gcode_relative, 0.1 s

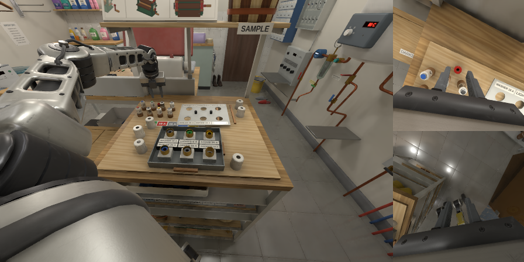R 405 -276 145, 0 0 -100, -24 -97 0, 32. L 496 619 79, 18 19 -96, 72 -70 0, 38. Base. Head 38 41. Camera 107 52 398, 59 46 -66, 61 -79 0

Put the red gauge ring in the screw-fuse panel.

T2 G91 G1 X0.3 Y0.4 Z-2.9 A-0.3 B0.0 C0.0 S37.7
